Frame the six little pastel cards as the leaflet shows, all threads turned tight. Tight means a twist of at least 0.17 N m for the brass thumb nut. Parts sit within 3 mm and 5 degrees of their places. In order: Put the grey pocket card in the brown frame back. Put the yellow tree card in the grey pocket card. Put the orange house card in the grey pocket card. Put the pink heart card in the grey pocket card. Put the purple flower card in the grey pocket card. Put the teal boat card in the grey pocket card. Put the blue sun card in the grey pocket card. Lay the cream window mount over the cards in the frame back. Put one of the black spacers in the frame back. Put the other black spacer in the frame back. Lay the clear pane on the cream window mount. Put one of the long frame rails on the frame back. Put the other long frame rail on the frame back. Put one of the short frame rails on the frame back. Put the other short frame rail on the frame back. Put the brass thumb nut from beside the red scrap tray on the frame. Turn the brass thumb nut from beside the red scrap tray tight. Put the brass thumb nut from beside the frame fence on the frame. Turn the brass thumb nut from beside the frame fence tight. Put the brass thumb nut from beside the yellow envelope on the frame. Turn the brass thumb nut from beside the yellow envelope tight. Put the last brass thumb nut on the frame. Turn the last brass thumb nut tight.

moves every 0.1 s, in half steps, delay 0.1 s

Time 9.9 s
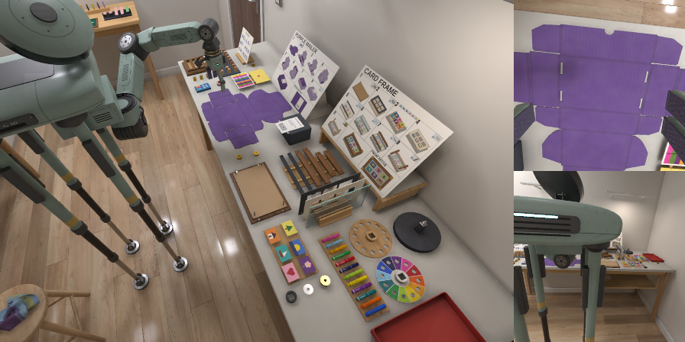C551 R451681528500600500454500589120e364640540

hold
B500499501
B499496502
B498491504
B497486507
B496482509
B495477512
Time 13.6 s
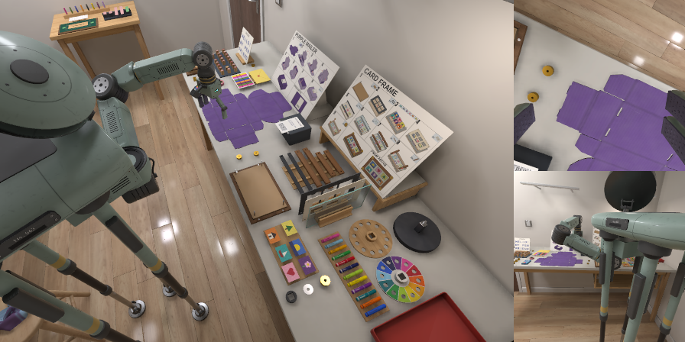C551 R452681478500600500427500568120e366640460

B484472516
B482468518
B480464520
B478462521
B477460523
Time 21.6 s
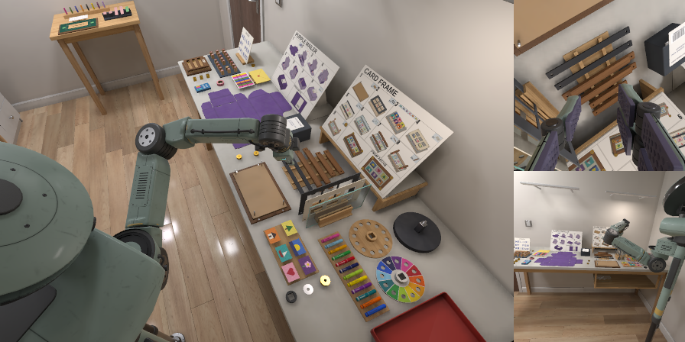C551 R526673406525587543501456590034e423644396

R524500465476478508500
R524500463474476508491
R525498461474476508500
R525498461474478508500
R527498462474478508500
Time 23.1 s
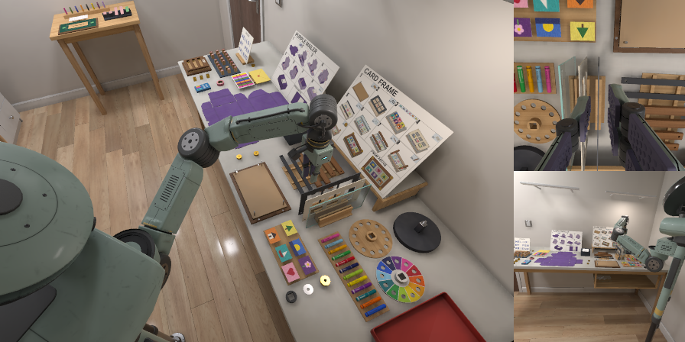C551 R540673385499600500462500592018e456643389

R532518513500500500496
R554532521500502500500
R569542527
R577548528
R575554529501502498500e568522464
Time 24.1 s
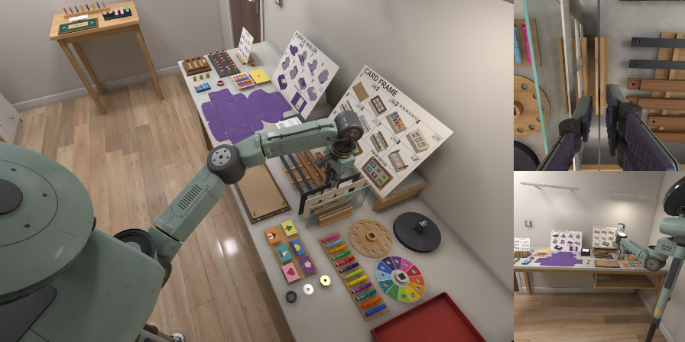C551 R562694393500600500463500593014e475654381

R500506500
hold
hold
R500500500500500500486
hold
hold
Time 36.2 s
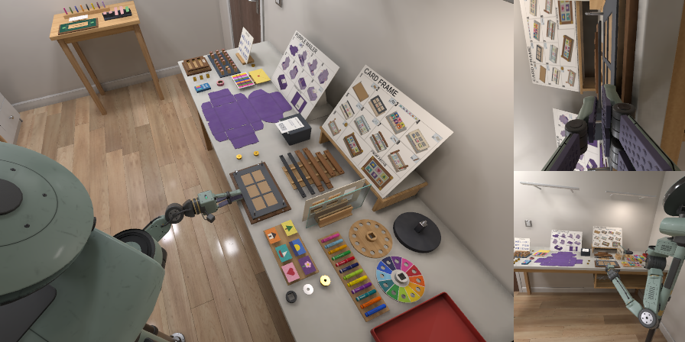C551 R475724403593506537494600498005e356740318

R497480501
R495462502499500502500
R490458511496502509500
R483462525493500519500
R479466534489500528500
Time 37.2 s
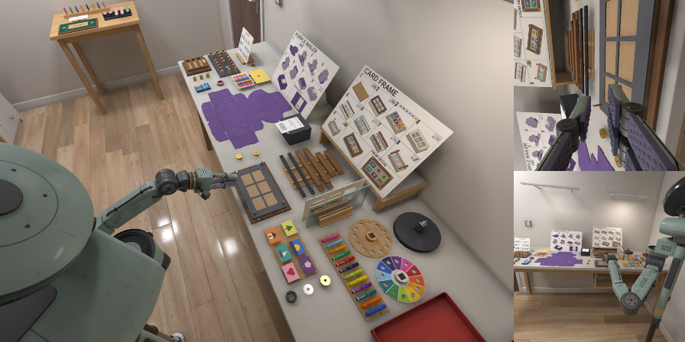C551 R472709411583544533459590483019e346715346

R546478473488498530500
R545480471490500526511e540406588
R547484467490500526500e551406584
R551488462490500526510e565404582
R560492453487498532500
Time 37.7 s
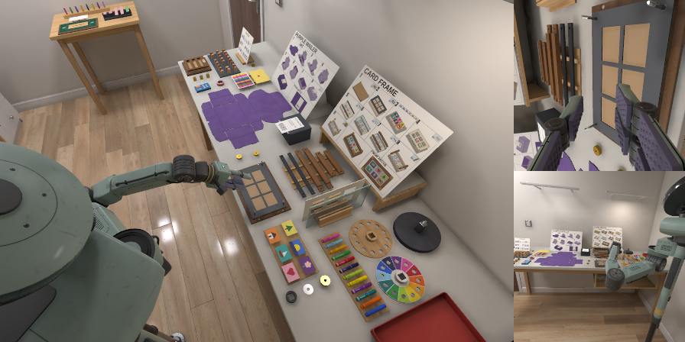C551 R485704403568568528437573474035e355689372

R564498449486498533508
R569506444485500535500
R567516443485500535500e633416561
R566524441485500537500
R564530440485500537500
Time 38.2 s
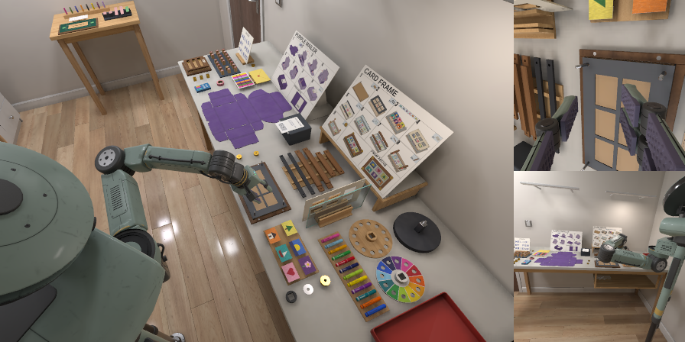C551 R502705389543589518418546466045e384664393

R565538438483498536500
R563542437485498535500
R561542438486500533500e642486504
R556538443487500532500e631494494
R546530455488500525500e604506492
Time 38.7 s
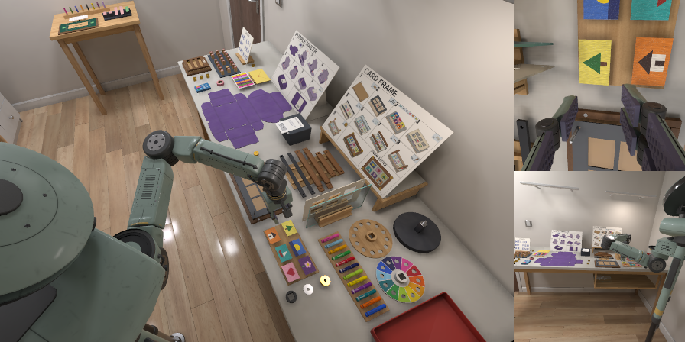C551 R519716373510599505409511461045e423655400

R529520472492500516500e566508492
R514510485
hold
hold
R499498502500500500500
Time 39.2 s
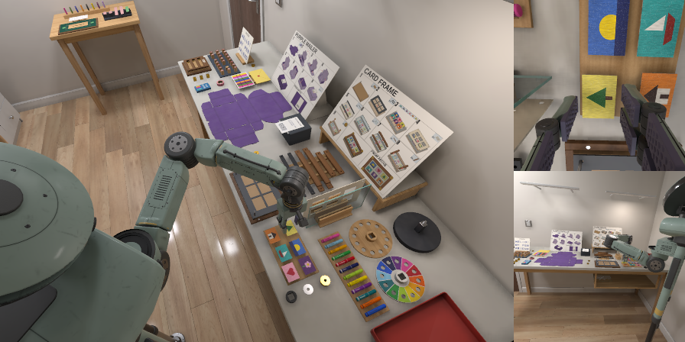C551 R524719367500600500408500460045e439656398

hold
R500502500
R499514502500502500500
R501526503500504500500
R501530503500504500500
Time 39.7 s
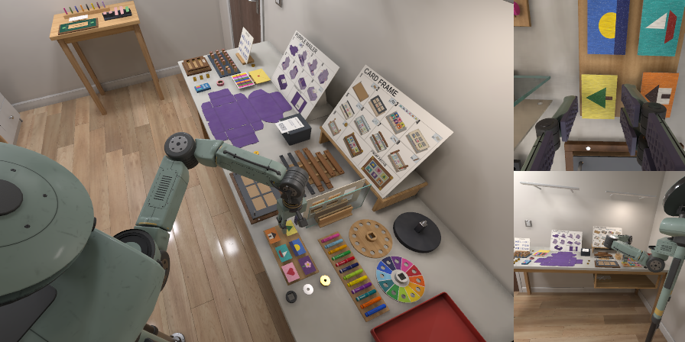C551 R524721367500600500408500461045e439656399

R500526500
R500516500
R500506500
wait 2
R500500500500500500491
hold
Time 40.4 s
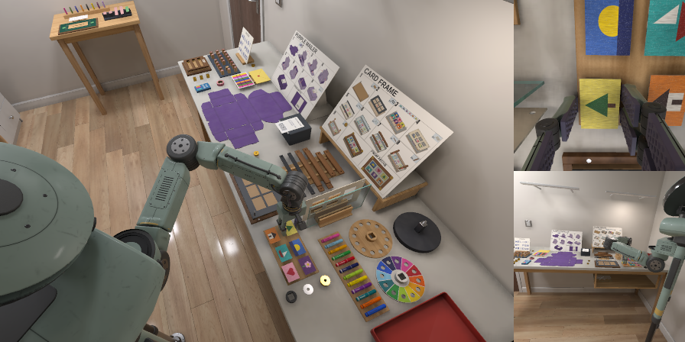C551 R524726368500600500407500463045e440659399

hold
hold
hold
hold
R500484500
R500464500
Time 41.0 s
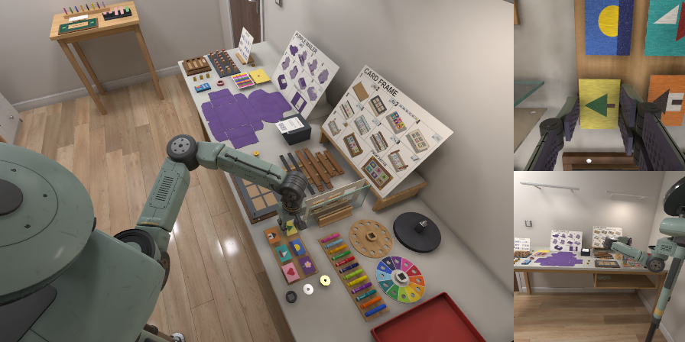C551 R524725368500600500407500463040e440659399

R499444502e497466492
R497434507e493464492
R489444523
R479464543
R466484566
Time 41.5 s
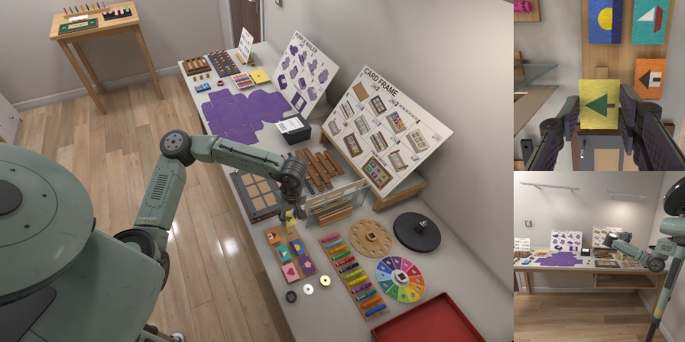C551 R523712371500600500407500463040e437653398

R459496580
R455500589e439506506
R455502589502498501500e443504504
R461508577e454508503
R469520560e467514504
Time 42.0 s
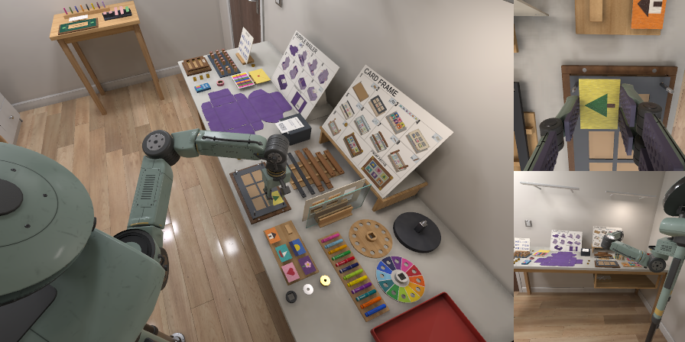C551 R512710393500600500408500462040e423654400

R481540535e482520505
R492554516e488524506
R498550504
R500536500
R500520500
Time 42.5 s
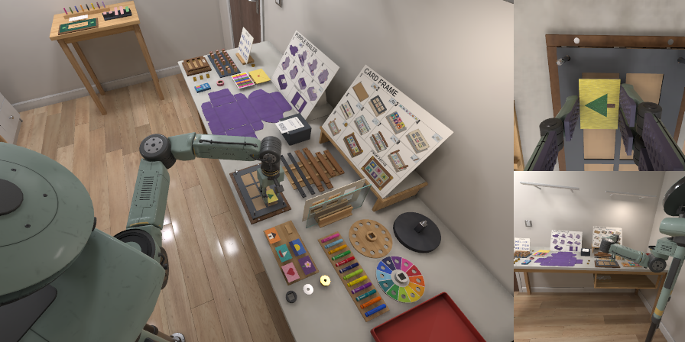C551 R508721399500600500408500462040e418660401

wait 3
R500500500
R500502500
R500504500498502499500
R499506497
hold
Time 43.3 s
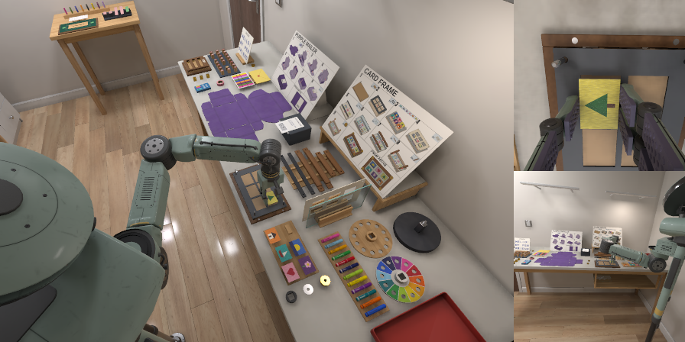C551 R508723399500600500407500462040e418661401

hold
hold
R500500500500500500510
R500498500500500500504
hold
hold
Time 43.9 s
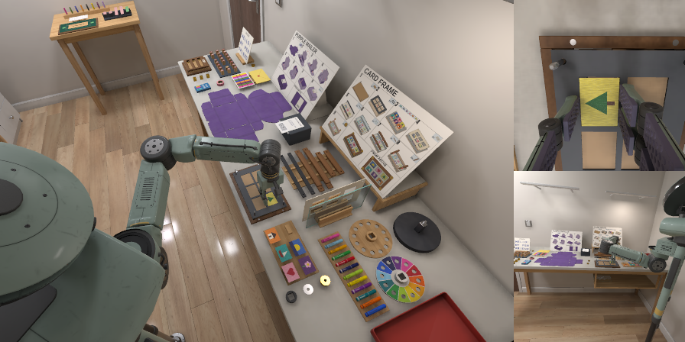C551 R508724399500600500407500463043e417662401

hold
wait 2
R500482500
R500460500
R501442494
R501440480e502464492
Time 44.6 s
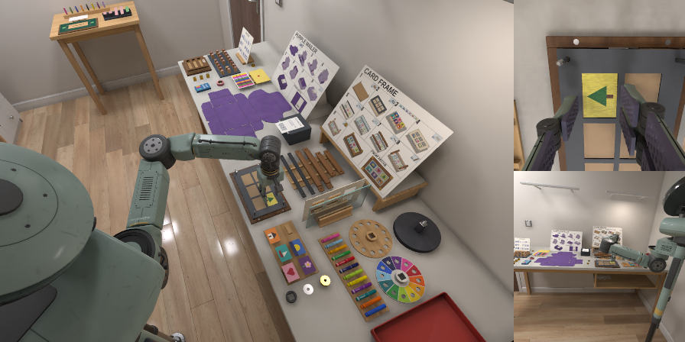C551 R508718399500600500407500463044e417660401

R502456450
R500478420
R501496401
R503500393e520480494
R502500390
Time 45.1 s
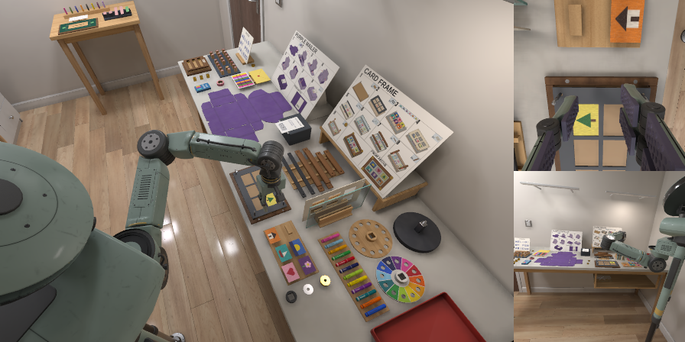C551 R508710381500600500407500463044e419654400

R499504400
R500520425
R502536450
R500542476
R500538491
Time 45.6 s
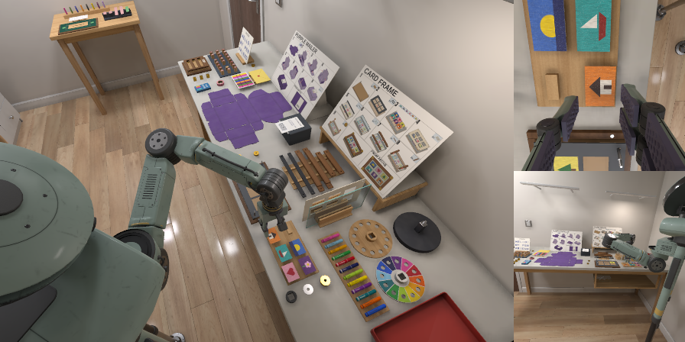C551 R509715361500600500407500463044e426652399

R500522500
hold
hold
hold
R500514500
R499528502500502500500
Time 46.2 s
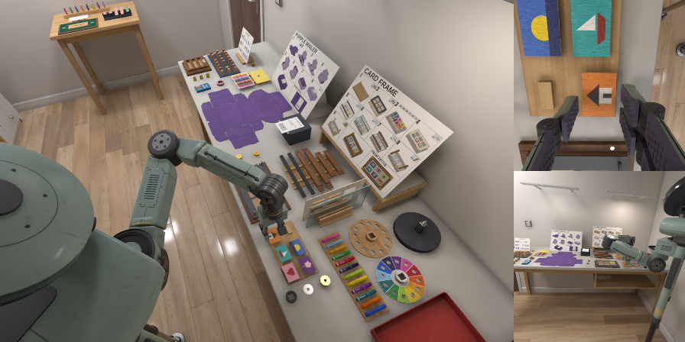C551 R509719360500600500407500463044e427654400

R499532502e504508502
R502526501
R501514498
R500506500
hold
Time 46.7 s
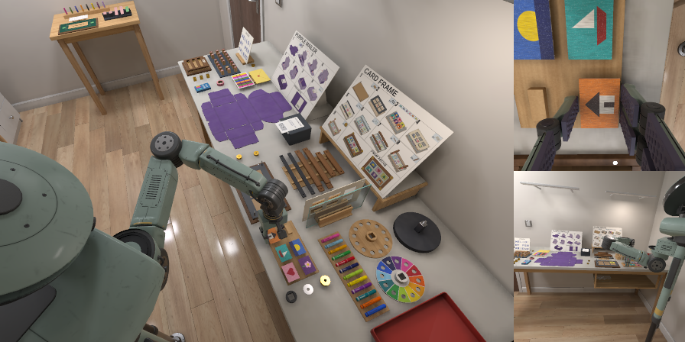C551 R509726360500600500407500463044e428657400

hold
R500500500500500500492
hold
hold
hold
hold
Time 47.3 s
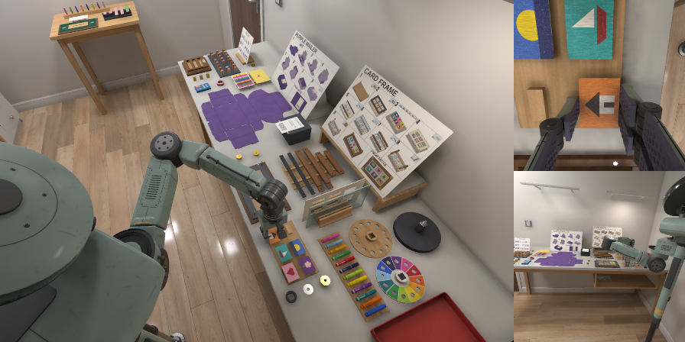C551 R509726361500600500407500463040e428657400

hold
R500484500
R499464502
R499444502
R497434505
R491444523
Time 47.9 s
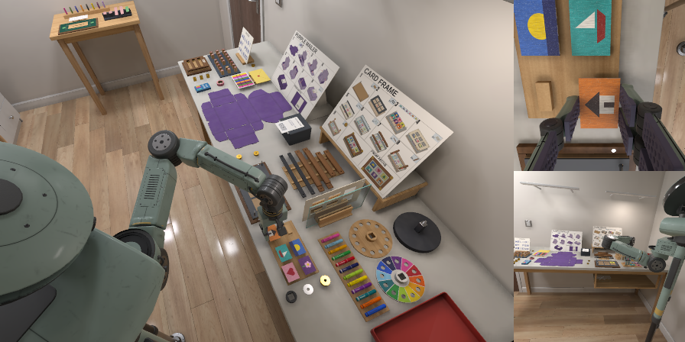C551 R509719361500600500407500463040e427654400

R485464546e467484495
R477484571
R470494586
R466500595
R466502595
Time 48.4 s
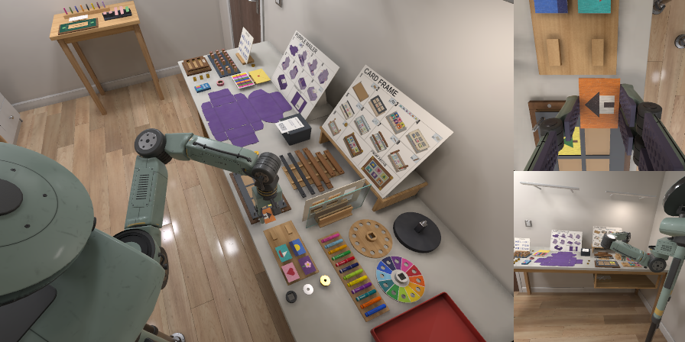C551 R504710375500600499407500464040e417652399

R470508586
R477518567
R485538540e484516501
R493552519e492518503
R499550506
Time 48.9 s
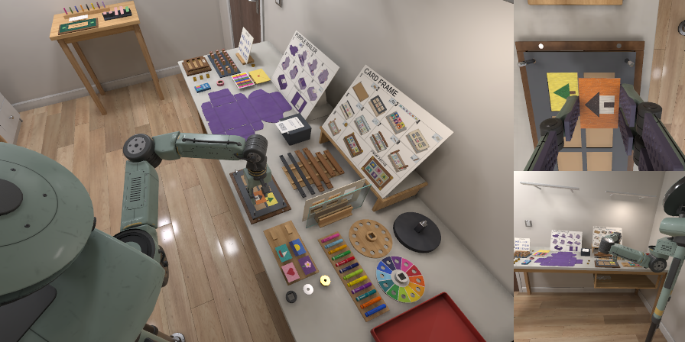C551 R497714394500600499407500463040e407658399

R500538500
R500520500
hold
R500500500
hold
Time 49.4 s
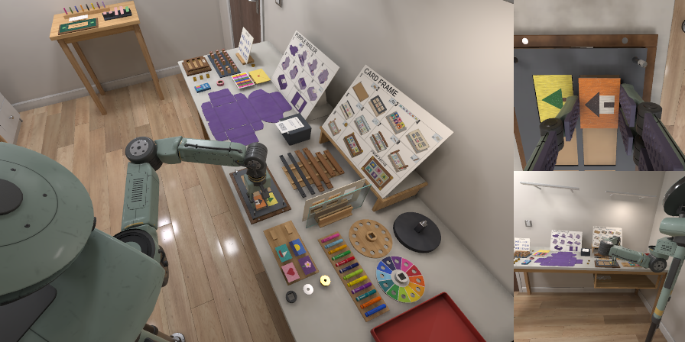C551 R497723395500600500407500463040e406661400

hold
R500502500
R500504500
R500506500
R500506500500498500500
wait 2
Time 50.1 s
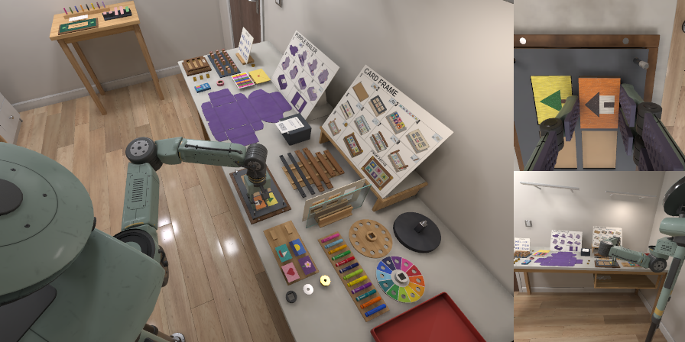C551 R497724395500600500407500463040e406662400

hold
R500500500500500500510
R500500500500500500504
hold
hold
hold
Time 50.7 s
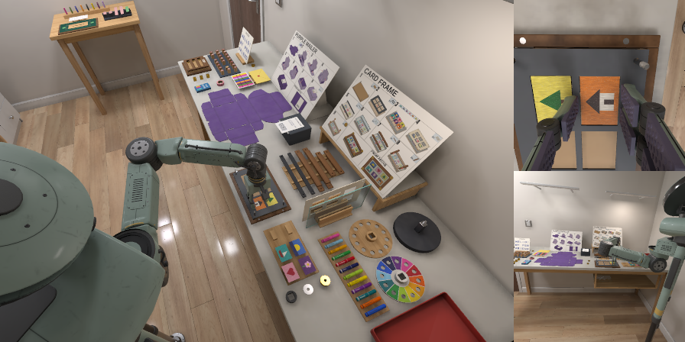C551 R497724395500600500407500463044e406662400

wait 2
R500480500
R500460500
R501444498500504500500
R503442493500510500500e505468494
R505458485500520500500
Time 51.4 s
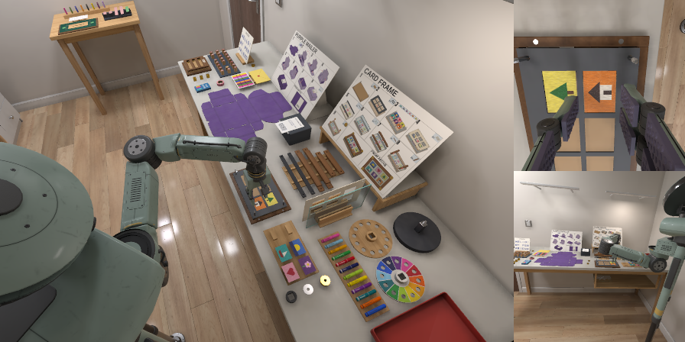C551 R497715395500600500407500464044e406659400

R509476476500530500500
R514494467500544500500
R517498459500554500500
R517500455500562500500
R520500450500568500500e531506504
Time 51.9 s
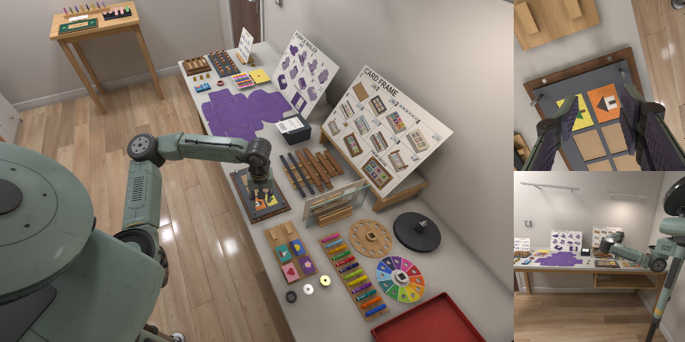C551 R500710386500600500400500501044e410657400

R520500450500568500500
R518500449500568500500
R518500449499566502500
R521502448499568502500
R521500448500568500500e541508502
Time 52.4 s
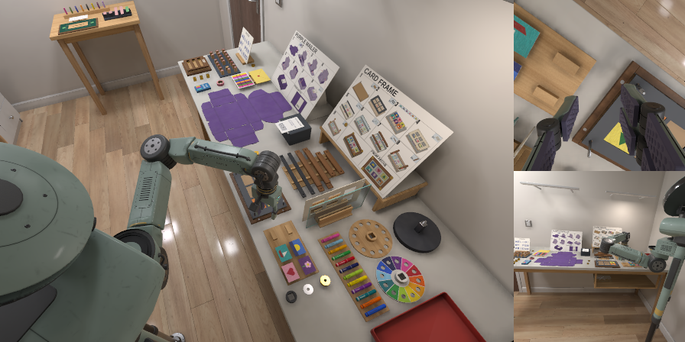C551 R505710373500600500420500560044e419660401

R520500450500570500500e539508501
R520500450500570500500e542510500
R520502450500568500500e543510498
R520500450498568499500e544510497
R519500447498568499500e546514496
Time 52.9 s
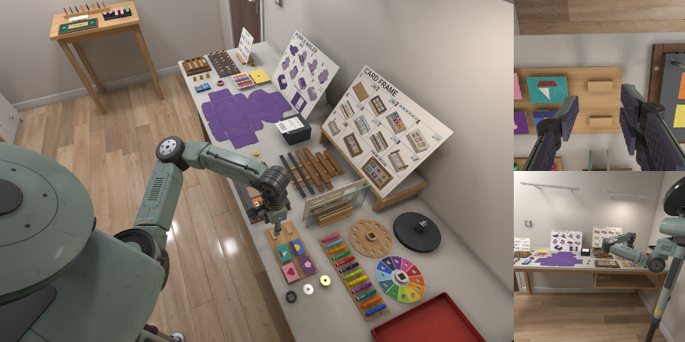C551 R510711359500600501471499596044e430663401

R521500448500568500500e549512495
R520500450500568500500e551508491
R520500450500570500500e547500489
R518500449500570500500e540478486
R519500447500570500500e544478483
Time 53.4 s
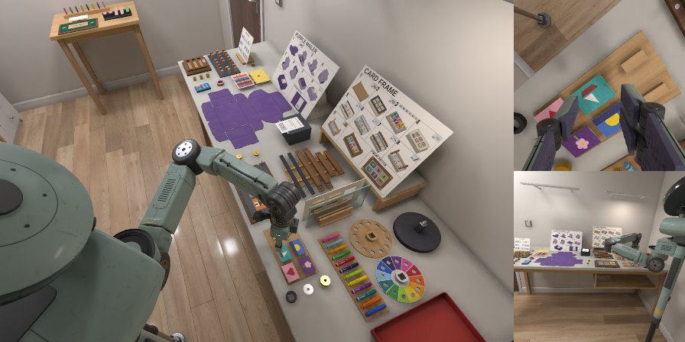C551 R516711346500600500534500594044e443665400

R520500450500568500500e548494483
R519500451497566501500e550510484
R518500453498562499500e545510484
R516502457500556500500
R514506467500546500500
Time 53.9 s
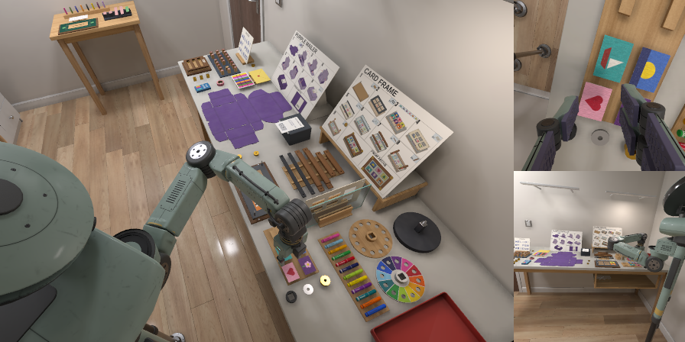C551 R521710332500600500582500558044e456663395

R509520476500534500500
R505534485500522500500
R502540492500512500500
R502536496
R500522500
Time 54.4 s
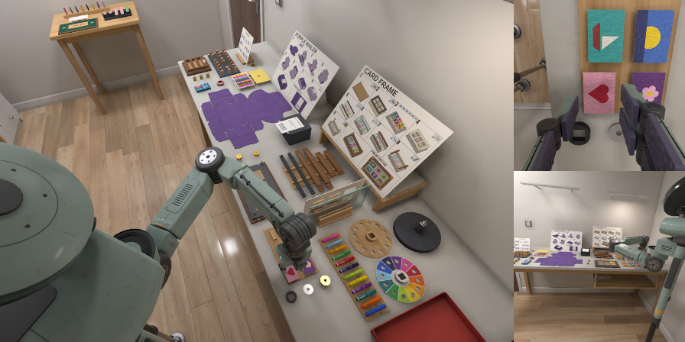C551 R522718327499600500593500537044e462668393

hold
R500500500
hold
R500502500
R500514500
R501526498e496506505
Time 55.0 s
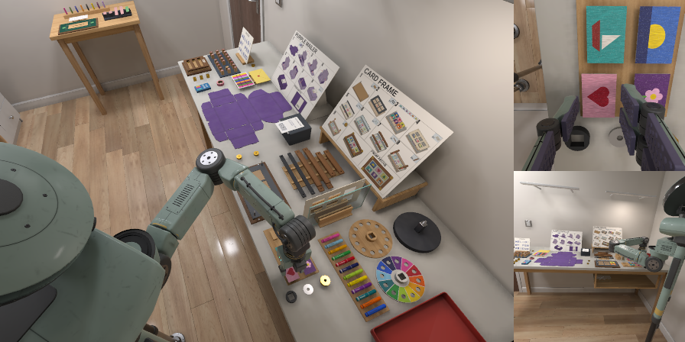C551 R522720327500600500593500537044e462670393

R501530498
R500524500
R500516500
hold
hold
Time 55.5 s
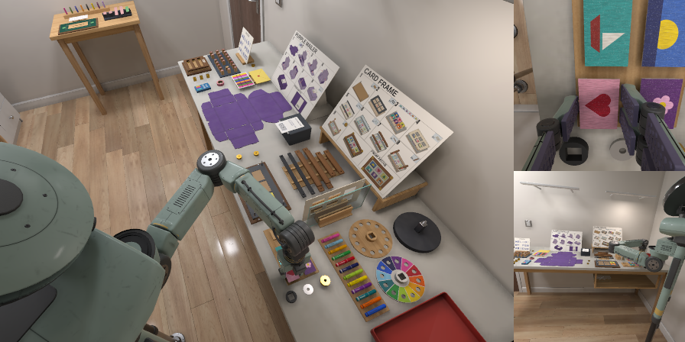C551 R523726327500600500593500537044e462672394

hold
R500500500498500499492
hold
hold
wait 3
R500480500
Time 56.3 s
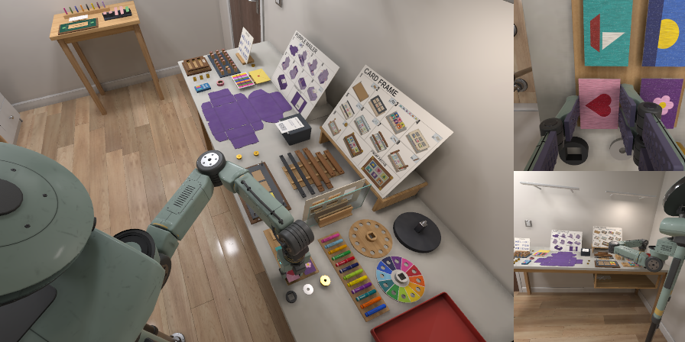C551 R523726327500600500593500537040e461673394

R500460500
R498440504
R497432510
R493444534e470474512
R485468559e450486521
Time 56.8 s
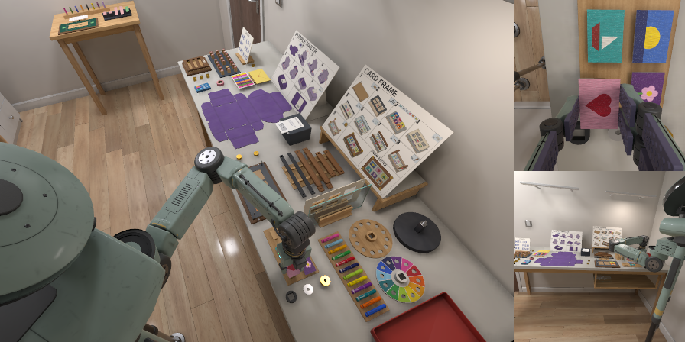C551 R522714328500600500593500537039e461668394

R478488587500500500500e422484529
R477498600e412478527
R476502606e414490523
R474502610e417506520
R476502606e426512516
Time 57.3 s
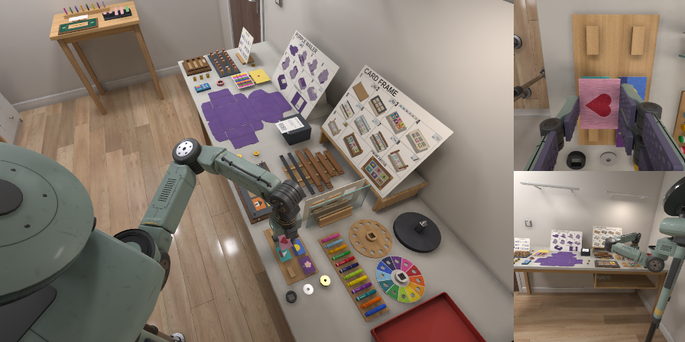C551 R517710350500600499593500537039e442664400

R475500608
R474500605e439506506
R474500610e437482501
R474500610e441476498
R476500606e454490498
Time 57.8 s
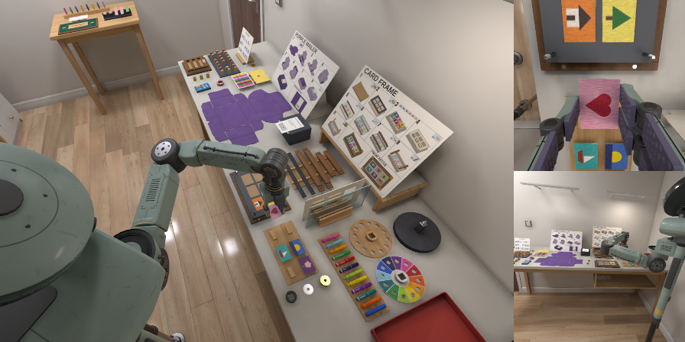C551 R510711379500600499593500537039e424665402

R476502606e462506500
R476502606e471510500
R477506595e476508500
R481514582e487508500
R488534554
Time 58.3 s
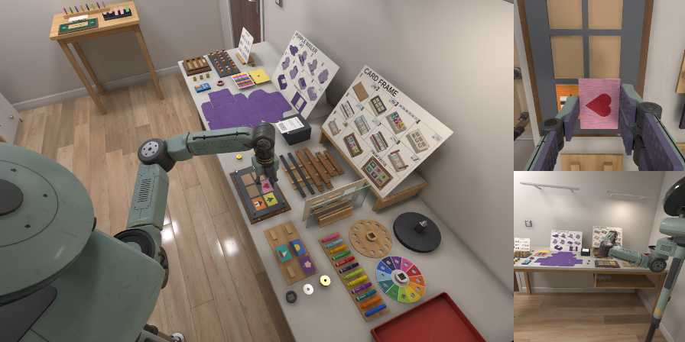C551 R504711406500600499593500537039e414665402

R493554528
R500554509
R502540501
R501520498
hold
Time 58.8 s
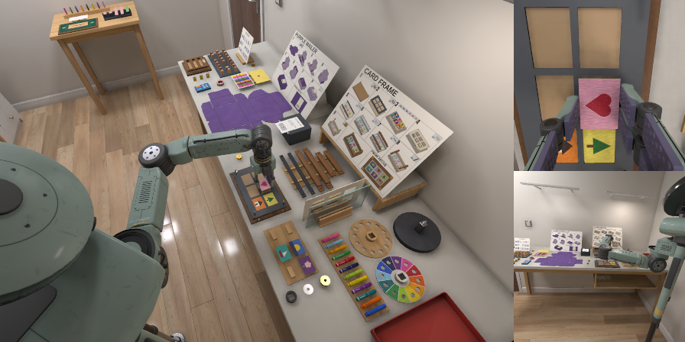C551 R502722414500600499593500537039e413672402

R501500498
hold
hold
hold
R500504500
R502508501
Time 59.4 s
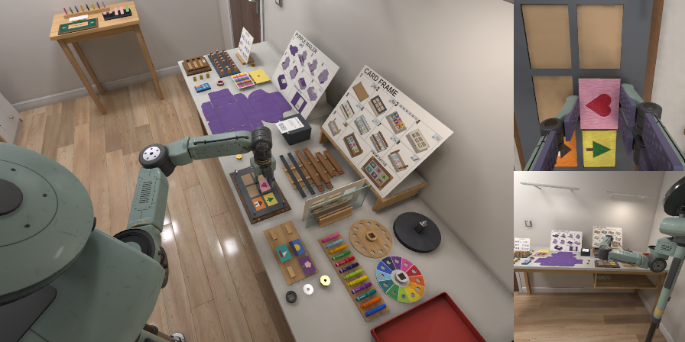C551 R502723414500600500593500537039e413672402

hold
R501502498
hold
R500500500
R500500500500500500510
